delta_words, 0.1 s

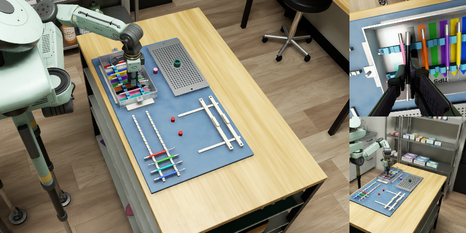R -104 1203 1111, 0 100 -1, -25 1 97, 6. Base. Camera 1289, 5 79 61, 100 -6 0

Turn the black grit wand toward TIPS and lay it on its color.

R left 7 down 27 away 15 tipaway 1 ccw 9 close 6 B500500500
